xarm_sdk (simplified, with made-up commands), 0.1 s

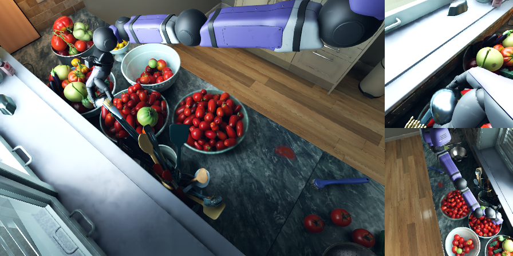R 572 356 264, -56 30 -77, 81 40 -43, 57, tips 15 11 122, 24 85 123, 6 83 122, -8 29 64, -17 31 57. Base. Camera -15 528 929, 32 -38 -86, -78 -63 -1
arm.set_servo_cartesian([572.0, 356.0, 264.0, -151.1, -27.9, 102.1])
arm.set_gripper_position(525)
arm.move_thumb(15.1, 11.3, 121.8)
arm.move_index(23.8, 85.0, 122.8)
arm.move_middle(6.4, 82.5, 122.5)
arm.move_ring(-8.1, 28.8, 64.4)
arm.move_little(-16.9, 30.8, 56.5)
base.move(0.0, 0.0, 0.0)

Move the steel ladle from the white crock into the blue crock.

arm.set_servo_cartesian([578.1, 353.8, 269.7, -150.9, -27.5, 101.4])
arm.set_gripper_position(388)
arm.move_thumb(14.9, 18.6, 121.0)
arm.move_index(23.0, 78.9, 123.0)
arm.move_middle(5.7, 76.6, 121.7)
arm.move_ring(-8.6, 29.2, 63.0)
arm.move_little(-16.0, 30.8, 57.1)
base.move(-0.1, 0.0, 0.0)
